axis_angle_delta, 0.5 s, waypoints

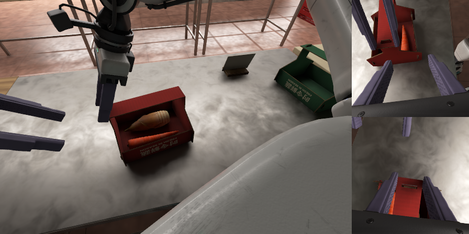R 481 -65 159, 9 39 -92, 97 -22 0, 49. L 442 32 192, -16 -70 -70, -98 22 0, 70. Base. Head -35 49. Camera 132 -45 465, 54 -38 -75, -58 -82 0

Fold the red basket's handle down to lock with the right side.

right position: 0.0 0.0 -0.8; rotation: -0.67 0.73 0.09 0.6; gripper: 4.1
left position: 0.1 0.0 -0.1; rotation: -0.05 1.00 0.05 0.1
base: 0.0 0.0 0.0
